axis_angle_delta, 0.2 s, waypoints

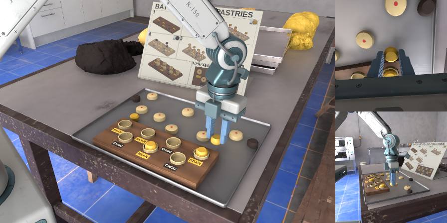R 578 -146 50, 0 0 -100, 19 -98 0, 28. Base. Camera 107 -513 477, 55 65 -52, 76 -65 0

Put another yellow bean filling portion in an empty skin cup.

position: -2.9 4.1 1.6; rotation: -0.48 0.34 0.81 0.1; gripper: 2.7
base: 0.0 0.0 0.0
